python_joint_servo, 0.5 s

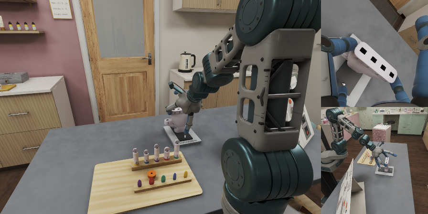R joints -17 25 4 131 -6 1 84, 684 15 988, 70 0 -71, 0 -100 0, 88, tips 0 -53 157, 97 0 156, 0 55 157, -98 0 155. Torso joints 579. Base. Camera 35 297 1322, 88 -25 -41, -27 -96 0
arm.servo_j([-0.294, 0.436, 0.073, 2.280, -0.100, 0.014, 1.466])
arm.gripper.move(0.088)
arm.move_thumb(0.000, -0.053, 0.157)
arm.move_index(0.097, 0.000, 0.156)
arm.move_middle(0.000, 0.055, 0.157)
arm.move_ring(-0.098, 0.000, 0.155)
torso.move(0.579)
base.move(0.000, 0.000, 0.000)

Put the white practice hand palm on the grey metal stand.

arm.gripper.move(0.110)
arm.move_thumb(0.000, -0.064, 0.158)
arm.move_index(0.114, 0.000, 0.146)
arm.move_middle(0.000, 0.064, 0.157)
arm.move_ring(-0.116, 0.000, 0.145)
